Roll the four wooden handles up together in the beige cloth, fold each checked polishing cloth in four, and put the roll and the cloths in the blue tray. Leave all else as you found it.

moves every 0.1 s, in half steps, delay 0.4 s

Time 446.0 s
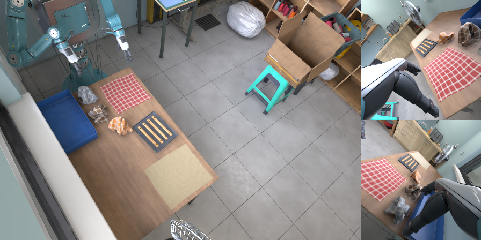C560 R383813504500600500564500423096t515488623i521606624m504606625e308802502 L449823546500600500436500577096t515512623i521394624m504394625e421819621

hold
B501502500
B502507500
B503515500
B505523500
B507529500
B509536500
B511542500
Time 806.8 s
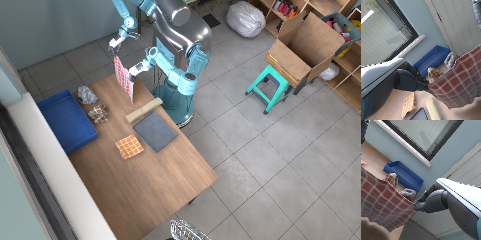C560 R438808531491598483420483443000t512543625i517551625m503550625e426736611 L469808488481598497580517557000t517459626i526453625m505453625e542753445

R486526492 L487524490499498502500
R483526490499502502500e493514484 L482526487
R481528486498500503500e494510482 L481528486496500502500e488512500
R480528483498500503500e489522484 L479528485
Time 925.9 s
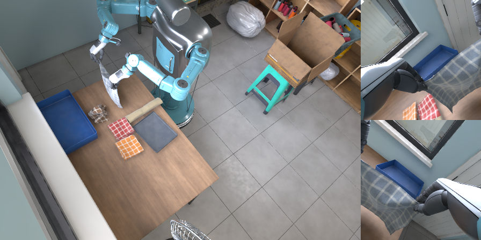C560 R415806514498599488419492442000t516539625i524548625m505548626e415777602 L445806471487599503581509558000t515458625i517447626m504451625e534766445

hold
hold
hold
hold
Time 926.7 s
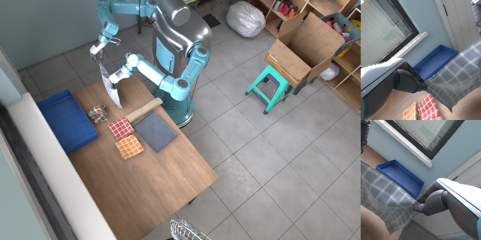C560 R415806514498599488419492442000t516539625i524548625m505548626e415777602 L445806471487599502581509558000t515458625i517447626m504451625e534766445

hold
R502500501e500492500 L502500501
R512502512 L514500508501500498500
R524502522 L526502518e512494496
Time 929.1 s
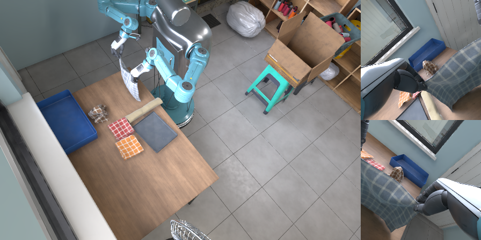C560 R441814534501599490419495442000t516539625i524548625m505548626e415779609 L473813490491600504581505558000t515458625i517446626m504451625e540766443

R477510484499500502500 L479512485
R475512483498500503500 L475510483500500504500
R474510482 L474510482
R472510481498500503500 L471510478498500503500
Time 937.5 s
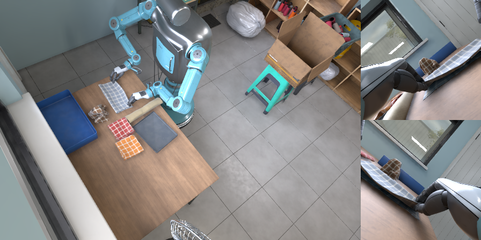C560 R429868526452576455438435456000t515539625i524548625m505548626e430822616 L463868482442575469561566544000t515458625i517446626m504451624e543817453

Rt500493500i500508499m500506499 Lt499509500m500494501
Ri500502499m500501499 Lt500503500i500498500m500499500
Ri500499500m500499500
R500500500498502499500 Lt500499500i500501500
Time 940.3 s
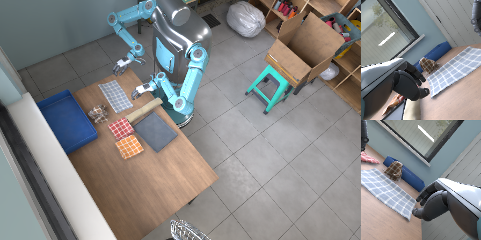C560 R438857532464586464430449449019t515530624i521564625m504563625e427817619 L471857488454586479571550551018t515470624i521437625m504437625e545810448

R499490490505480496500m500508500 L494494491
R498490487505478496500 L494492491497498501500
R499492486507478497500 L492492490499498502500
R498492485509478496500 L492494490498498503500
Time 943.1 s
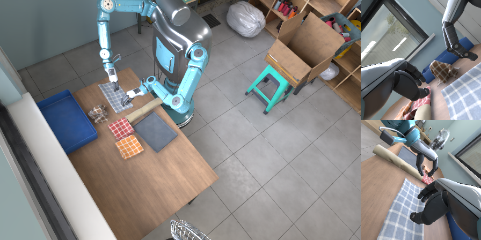C560 R437856505502600492536492407042t515518624i521575625m504575625e423758579 L456853471451578461560562550018t515470624i521437625m504437625e539806449

R499516486505482503500 L484502488498498503500
R501522487503488502500 L482504487495496504500
R500534488e499538490 L481508486495494504500
R500532493 L484508488496494502500
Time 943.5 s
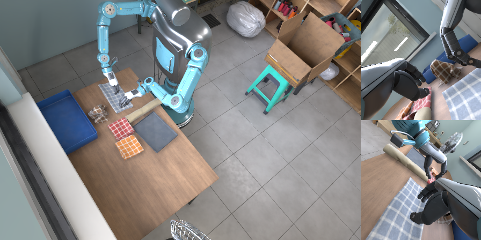C560 R436859502500600500552500415042t515518624i521575625m504575625e426761572 L452853468451577459558564550018t515470624i521437625m504437625e537807450

R498518496 L491506495499498502500
R499504497498500499500
hold
hold
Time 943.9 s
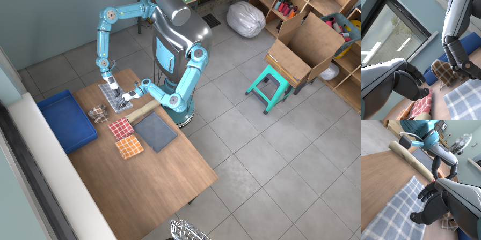C560 R436865500499600501555501417042t515518624i521575625m504575625e427768569 L448855465451574454555567550018t515470624i521437625m504437625e535809452

R502506501
R503512499500502500500
R503516499500504500500e496516502
R503518499500504500500e495520504
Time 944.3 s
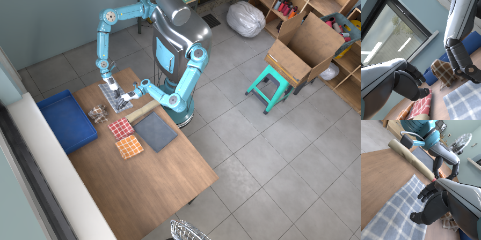C560 R436866499500600500555500417042t515518624i521575625m504575625e426769569 L448855465451574455555567550018t515470624i521437625m504437625e535809452

R500518500500504500500e496520502
R500514500e499514502
R500508500e499508502
hold
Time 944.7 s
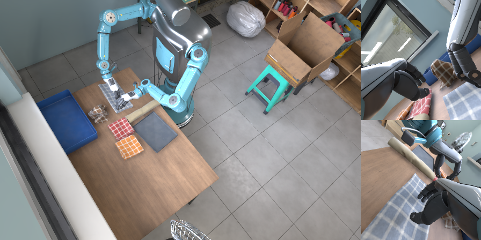C560 R436869499500600500554500416042t515518624i521575625m504575625e426772569 L449855465451574455555567550018t515470624i521437625m504437625e535809452

hold
hold
hold
R500502500
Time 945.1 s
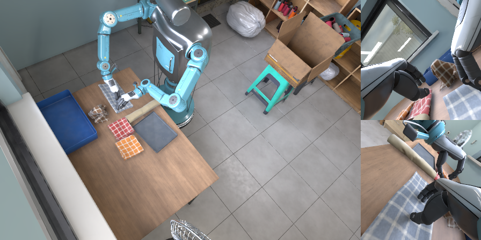C560 R436871499500600500553500415042t515518624i521575625m504575625e426774569 L449855465451574455555567550018t515470624i521437625m504437625e535809452

R500506500
R500508500
R502506501
R502506501 L500500500
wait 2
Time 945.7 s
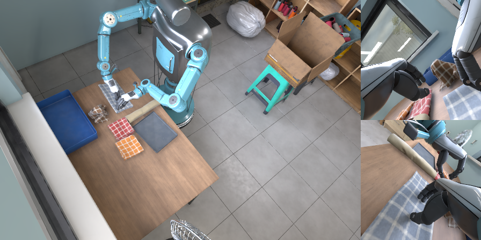C560 R436871499500600500553500415042t515518624i521575625m504575625e426774569 L449855465451574455555567550018t515470624i521437625m504437625e535809452

Rt500505500i500496500m500496500
hold
Ri500496500m500496500
Rt500504500i500496500m500496500
Rt500504500i500496500m500496500
R499508502i500496500m500496500
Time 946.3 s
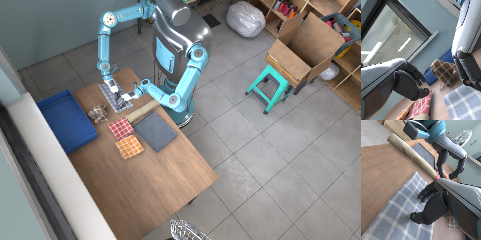C560 R437871499500600500553500415037t515520624i521572625m504572625e426774569 L449855465451574455555567550018t515470624i521437625m504437625e535809452

Rt500504500i500496500m500496500
R499506502t500504500i500496500m500496500
Rt500505500i500496500m500496500
R502506501t500505500i500496500m500496500
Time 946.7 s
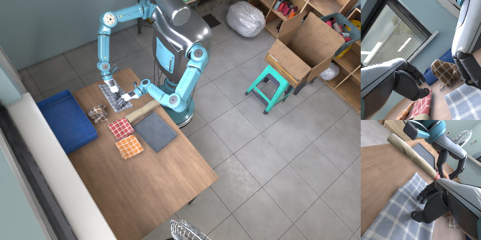C560 R437871499500600500553500415030t515523624i521568625m504568625e426774569 L449855465451574455555567550018t515470624i521437625m504437625e535809452

Rt500505500i500496500m500496500
Rt500505500i500495500m500496500
Rt500505500i500495500m500496500
Rt500505500i500495500m500496500
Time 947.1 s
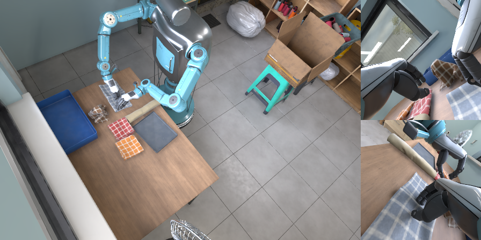C560 R436871499500600500553500415021t515527624i521563625m504563625e426774569 L449855465451574455555567550018t515470624i521437625m504437625e535809452

Rt500506500i500495500m500495500
Rt500506500i500495500m500495500
Rt500507500i500494500m500495500
Rt501508499i500494500m500495500
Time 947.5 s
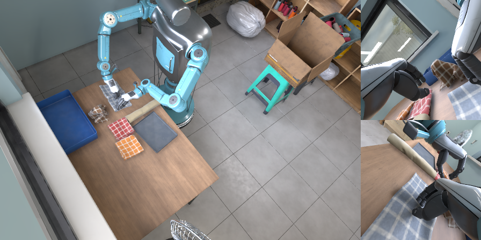C560 R436871499500600500553500415013t515530625i521559625m504558625e426774569 L449855465451574455555567550018t515470624i521437625m504437625e535809452

Rt501503499i500493499m500495500
Ri500493498m500494500
Rt500506498i500496498m500499499
Rt501514496i499492497m500498498
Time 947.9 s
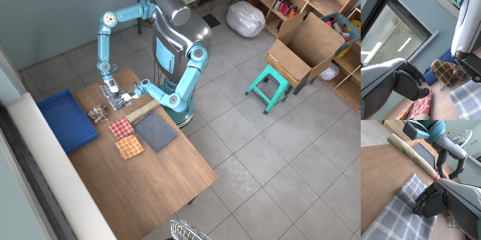C560 R436871499500600500553500415005t515534626i521554626m504553626e426774569 L449855465451574455555567550018t515470624i521437625m504437625e535809452

Rt502522493i498488495m500496497
Rt503526490i498485493m501493496
hold
hold
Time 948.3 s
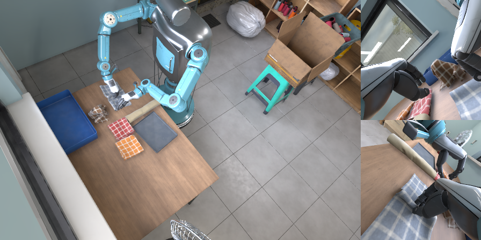C560 R436871499500600500553500415002t515534625i521551625m504551625e426774569 L449855465451574455555567550018t515470624i521437625m504437625e535809452

Rt502525491
Ri497485494
hold
hold
Rt502526490
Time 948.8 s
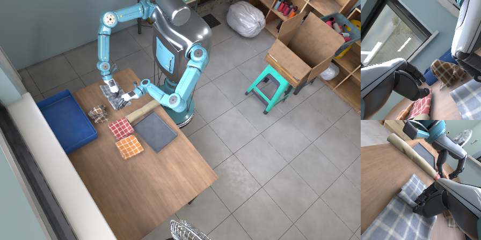C560 R436871499499600500553500415001t515535625i522550625m505551625e426774569 L449855465451574455555567550018t515470624i521437625m504437625e535809452

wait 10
R501506503
hold
hold
hold
R501492503
R501476503e494486510
R502464501e493478515
R503458499e494474513
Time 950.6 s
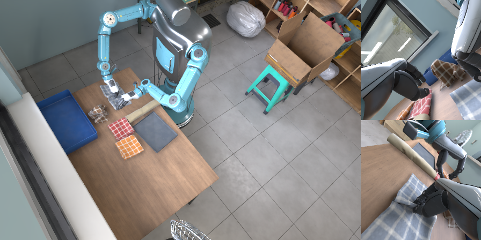C560 R436871499500600500553500415000t515535625i523549625m505551625e426774569 L449855465451574455555567550018t515470624i521437625m504437625e535809452

R502454501
R503448502501500498500
R509440505
R514438508500498500500
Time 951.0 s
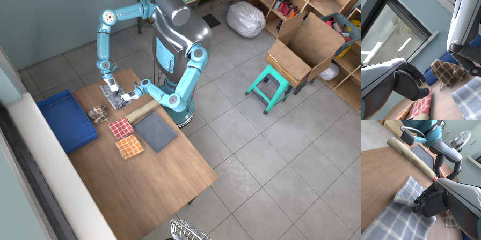C560 R437865499500600500553500415000t515535625i523549625m505551625e425769572 L448854465451574455555567550018t515470624i521437625m504437625e535809452

R517440510
R522444513501498498500
R534452518501496498500
R542462523500496500500
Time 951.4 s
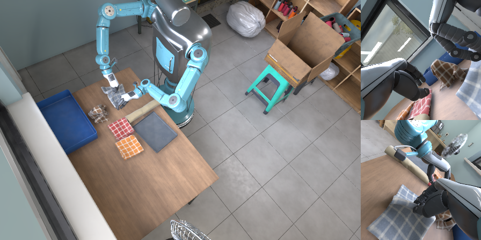C560 R438854500500600500553500415000t515535625i523549625m505551625e425759574 L449855465451574455555567550018t515470624i521437625m504437625e535809452

R549472527500496500500
R551478531
R550488530501496498500
R546496528
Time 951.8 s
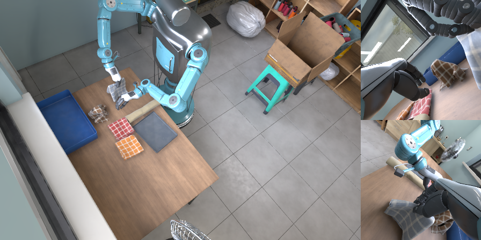C560 R444842503500600500555500416000t515535625i523549625m505551625e427748578 L449855465451574455555567550018t515470624i521437625m504437625e535809452

R541500525500496500500
R537504524
R533506522
R528508519501498498500
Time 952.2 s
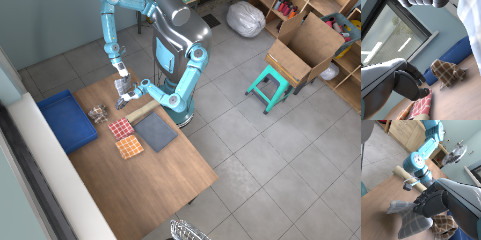C560 R455838510500600500557500418000t515535625i523549625m505551625e430742580 L449855465451574455555567550018t515470624i521437625m504437625e535809452

R516506512
hold
hold
hold
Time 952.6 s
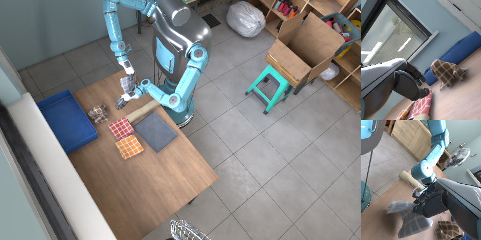C560 R463839515500600500558500418000t515535625i523549625m505551625e431740580 L449855465451574455555567550018t515470624i521437625m504437625e535809452

hold
hold
hold
hold
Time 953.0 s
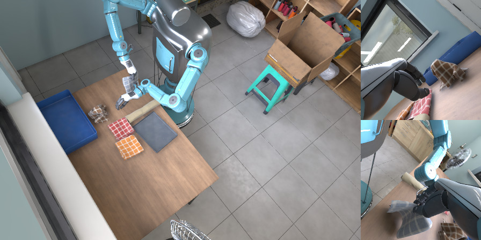C560 R464840516500600500558500419000t515535625i523549625m505551625e431740580 L449855465451574455555567550018t515470624i521437625m504437625e535809452

hold
hold
hold
hold
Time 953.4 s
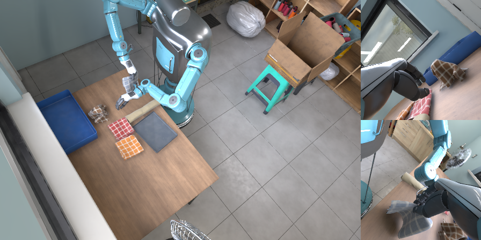C560 R464840516500600501558500419000t515535625i523549625m505551625e431740580 L449855465451574455555567550018t515470624i521437625m504437625e535809452

hold
hold
hold
hold
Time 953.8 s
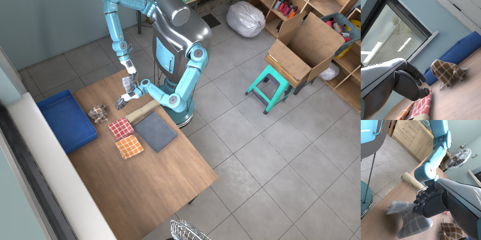C560 R464840516501600501558500419000t515535625i523549625m505551625e431740580 L449855465451574455555567550018t515470624i521437625m504437625e535809452

R496506507497500498500
R492514514495500497500
R490516517495500497500
R488516516495500497500
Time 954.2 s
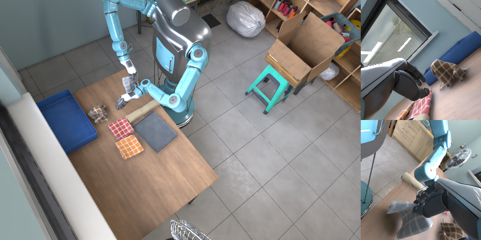C560 R464840516501600501558500419000t515535625i523549625m505551625e431740580 L449855465451574455555567550018t515470624i521437625m504437625e535809452

R487516518493500496500
R486514519491500495500
R484514523491500495500
R483512525491500495500
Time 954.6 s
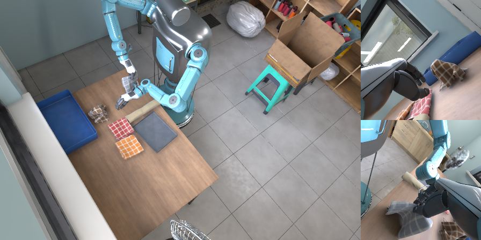C560 R462842518502600497558496419000t515535625i523549625m505551625e426745585 L448855465451574455555567550018t515470624i521437625m504437625e535809452

R479512527491500492500
R477510530489500491500
R475510534489500491500
R475508534487500490500
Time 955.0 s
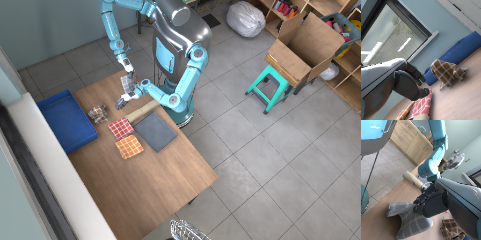C560 R459846523506599491558489419000t515535625i523549625m505551625e420752594 L449855465451574455555567550018t515470624i521437625m504437625e535809452

R475510534487500490500
R474512536487500490500
R474516536486500492500
R475518534486500492500
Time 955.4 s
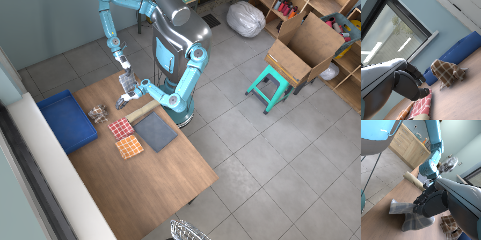C560 R454848529512598483557479421000t515535625i523549625m505551625e416763611 L449855465451574455555567550018t515470624i521437625m504437625e535809452

R476518532489500491500
R476516532489500491500
R476516532489500491500
R477516530490500494500
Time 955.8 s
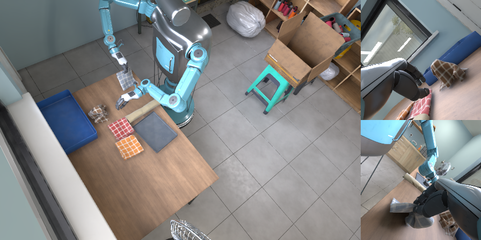C560 R449850536519594473555467423000t515535625i523549625m505551625e417775626 L449855465451574455555567550018t515470624i521437625m504437625e535809452

R479512527491500495500
R482510526492500493500
R483510525492500493500
R484510523493500496500
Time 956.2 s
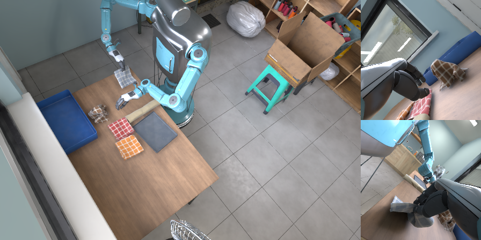C560 R444854543525590465553457427000t515535625i523549625m505551625e420783636 L449855465451574455555567550018t515470624i521437625m504437625e535809452

R485508521493500496500
R486506519493500496500
R486506519496500495500
R487506518496500495500
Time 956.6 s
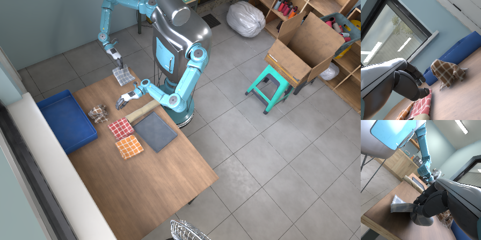C560 R440856548529587460551451429000t515535625i523549625m505551625e422786640 L449855465451574455555567550018t515470624i521437625m504437625e535809452

R491504511
R498502503
hold
hold
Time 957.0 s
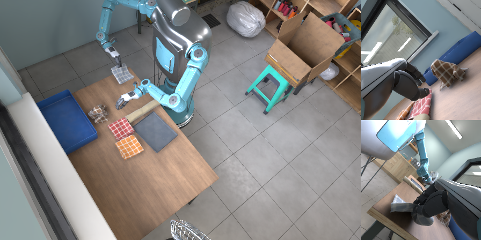C560 R437857553531584456549446431000t515535625i523549625m505551625e424788643 L449855465451574455555567550018t515470624i521437625m504437625e535809452

hold
R500508500498500499500
R500518500497500498500
R500526500495500497500
R500528500493500496500
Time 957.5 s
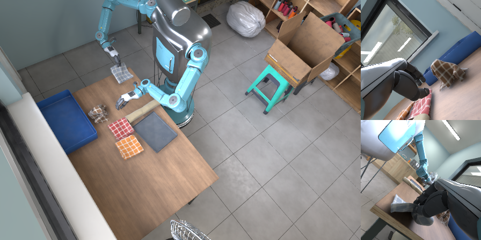C560 R436858553532584456549445432000t515535625i523549625m505551625e424788643 L449855465451574455555567550018t515470624i521437625m504437625e535809452

R500530500491500495500
R500530500491500495500
R500526500491500495500
R503522499493500496500
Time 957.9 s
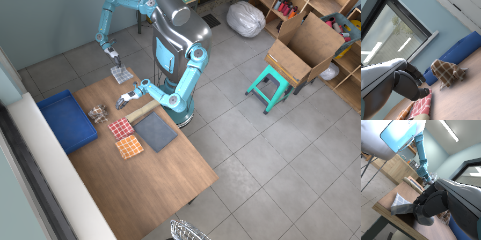C560 R437861553534582453548442434000t515535625i523549625m505551625e423792641 L449855465451574455555567550018t515470624i521437625m504437625e535809452

R501512498
hold
hold
hold
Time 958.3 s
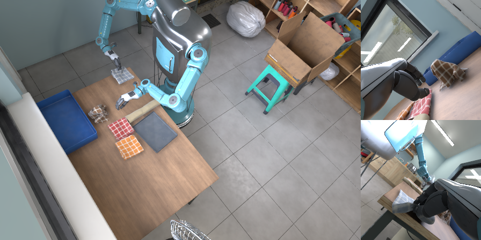C560 R437867553537577448545436437000t515536625i523549625m505551625e424798638 L449855465451574455555567550018t515470624i521437625m504437625e535809452

hold
Rt502522492i496489495m499495497
Rt501510496i498499498m499503498
R500502500t501497499i499512501m499510500
R499502502t501493500i500512500m500511500
R501502503499500497500t501490501i499513500m500510501
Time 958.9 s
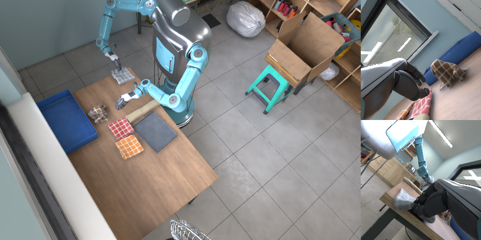C560 R437868553537577448545436438000t515536625i523549625m505551625e424798637 L449855465451574455555567550018t515470624i521437625m504437625e535809452

Rt500494500i499506499m500505500
R500500500t500498500m500501500
hold
hold
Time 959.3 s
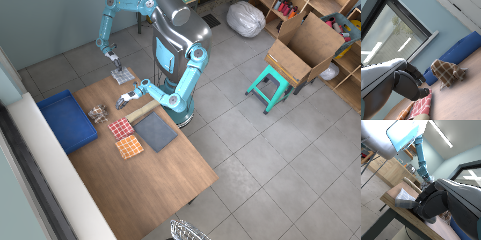C560 R437868553537577448545436438013t515533624i521561626m504562625e424798637 L449855465451574455555567550018t515470624i521437625m504437625e535809452

hold
R494498506
R489494514502500501500
R486490519
R486488519
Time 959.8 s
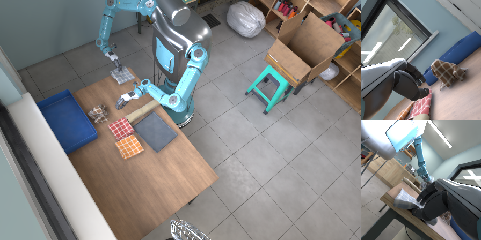C560 R437868553538576448544435438020t515529624i521565625m504564625e424798637 L449855465451574455555567550018t515470624i521437625m504437625e535809452

R480486521499502502500
R478482524499504502500
R479476523500506500500
R481472519503506499500
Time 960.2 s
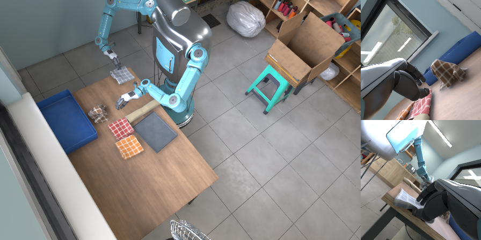C560 R434867557538577448545436437020t515529624i521565625m504564625e424796640 L449855465451574455555567550018t515470624i521437625m504437625e535809452

R486470512505510499500
R489468507509512496500
R491470504511512497500
R492472502510512499500
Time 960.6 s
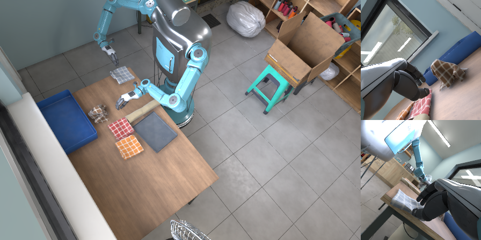C560 R430862562535577447543437435020t515529624i521565625m504564625e426793645 L449855465451574455555567550018t515470624i521437625m504437625e535809452

R493472500508512498500
R494476499505510499500
R497486498503504499500
hold
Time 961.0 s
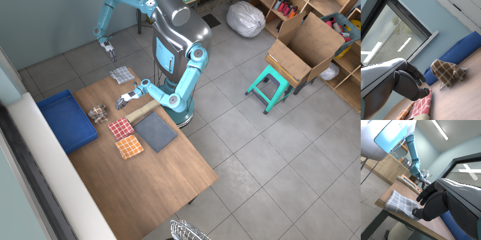C560 R427855563531581450535441427020t515529624i521565625m504564625e428788650 L449855465451574455555567550018t515470624i521437625m504437625e535809452

hold
hold
L498502499505500503500t500499500
L496502500513500506500t501493498i500504499m500502499
